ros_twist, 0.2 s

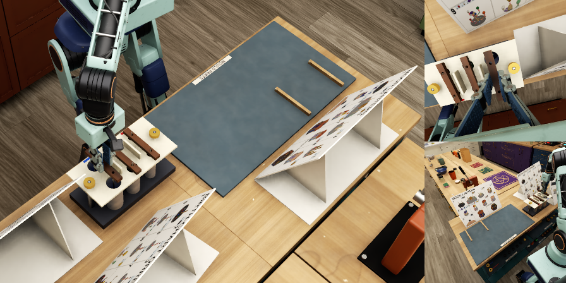R 494 -343 170, 0 0 -100, 14 -99 0, 15. Base. Camera 1296 -801 1539, -41 42 -81, 62 78 9

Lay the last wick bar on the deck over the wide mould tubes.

twist: {linear: {x: 0.002, y: -0.001, z: -0.001}, angular: {x: 0.00, y: 0.00, z: 0.00}}
gripper: {position: 0.010}
cmd_vel: {linear: {x: 0.000, y: 0.000}, angular: {z: 0.00}}
